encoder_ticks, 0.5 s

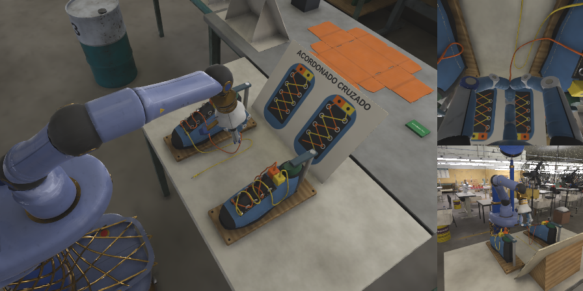R joints 53 45 62 82 -42 60 -53, 629 -134 158, 28 2 -96, 40 90 14, 1, tips 0 -9 132, 8 5 132, -5 3 131. Torso joints 459. Base. Camera 282 -612 856, 31 53 -79, 86 -51 0
2647,2557,2752,2980,1572,2734,1444,1,0,-9,132,8,5,132,-5,3,131,459,0,0,2048

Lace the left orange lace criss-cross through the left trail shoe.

2686,2581,2663,3173,1477,2541,1539,0,0,-6,130,2,0,127,-2,1,128,460,0,0,2048
